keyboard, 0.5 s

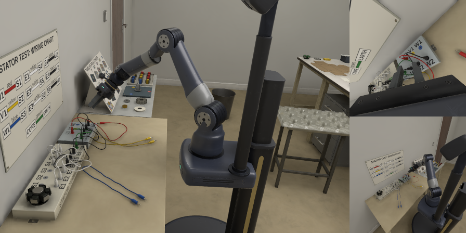R -363 633 1437, -63 71 -31, 17 52 84, 26. Base. Camera 794, 3 42 91, 100 -7 0

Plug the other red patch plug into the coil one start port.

> d25 w46 k24 e28 l11
